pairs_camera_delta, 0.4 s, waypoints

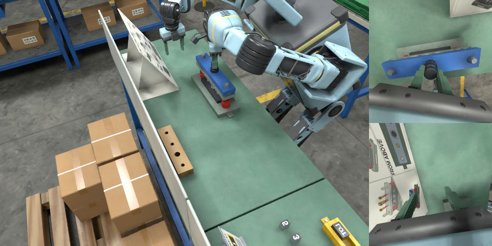R -48 -360 1459, 8 66 75, 92 -34 20, 70. L 129 -256 1273, 7 67 74, -1 -74 67, 29. Base. Camera 1811, -7 -67 -74

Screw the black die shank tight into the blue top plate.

R: position x=+0 y=+0 z=+0 | L: position x=+0 y=+0 z=+1 rotation rx=+2.9 ry=+32.1 rz=+35.3 grip=-29 | base forward=+0 left=+0 turn_left=+0.0
